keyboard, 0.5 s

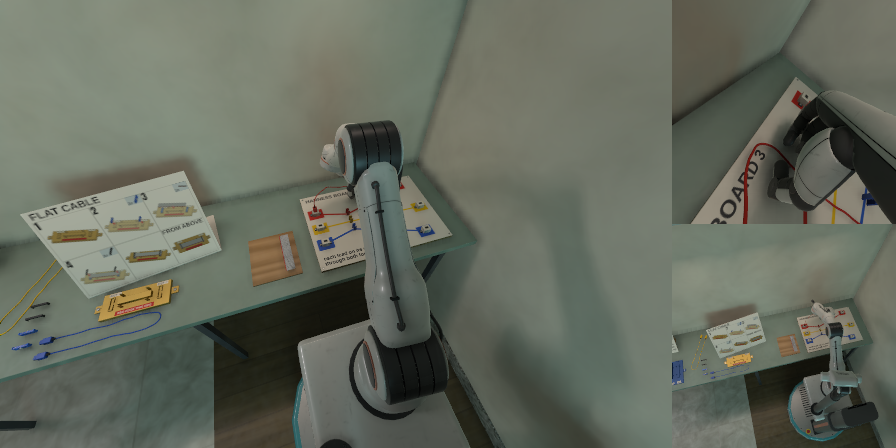R 115 766 764, 2 100 3, 92 -3 38, 14, tips 24 42 154, 24 92 157, 9 61 105, -14 57 94, -31 55 85. Base. Camera 1580, 0 79 62, 100 0 0

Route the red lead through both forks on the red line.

> a2 f3 w1 k1 e2 j1 x1 index 0 -1 -1
